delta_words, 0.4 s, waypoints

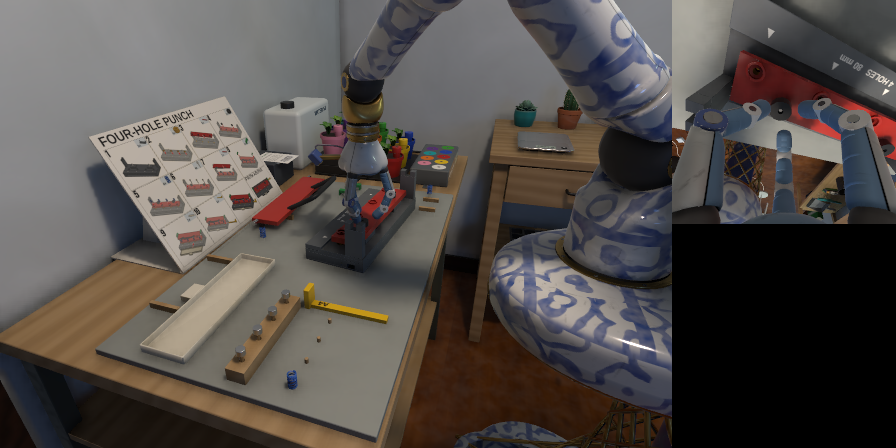R 45 356 755, 1 100 -1, 55 0 84, 34, tips 0 -25 147, 21 13 146, -22 13 147. Base. Camera 453, -1 45 89, 100 3 0

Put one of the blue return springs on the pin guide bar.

R right 81 up 50 away 118 cw 12 open 1t500500500i500500500m500500499
